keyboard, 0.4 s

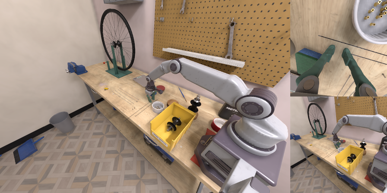R 54 540 637, 9 99 11, -68 14 -72, 22. Camera 558, 0 62 78, 100 0 0

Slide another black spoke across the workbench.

> d39 r20 w27
